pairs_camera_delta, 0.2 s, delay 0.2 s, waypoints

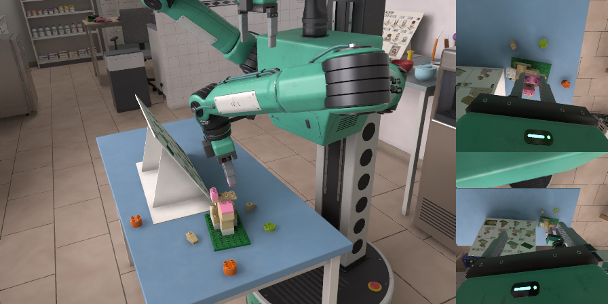R 79 -299 1027, 6 90 43, 55 33 -77, 110. L 6 63 987, 24 86 46, 22 41 -88, 30. Base. Camera 645, -6 -90 -43

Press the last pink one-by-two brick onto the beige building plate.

R: position x=-1 y=+0 z=+0 rotation rx=-0.1 ry=+0.1 rz=-0.1 | L: position x=+2 y=+6 z=+3 rotation rx=-0.1 ry=-0.6 rz=-0.7 grip=-30
